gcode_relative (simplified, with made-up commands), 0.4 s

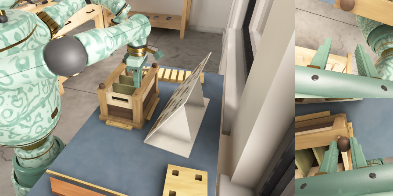R 508 35 241, 0 -1 -100, -19 -98 1, 22. L 352 331 234, -26 5 -97, -18 -98 0, 44. Base. Camera 591 -650 682, -5 80 -60, 100 7 0

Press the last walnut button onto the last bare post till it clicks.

T1 G91 G1 X-2.9 Y11.5 Z-25.2 A0.0 B0.0 C0.0 S0.0
T2 G91 G1 X-0.3 Y0.2 Z0.3
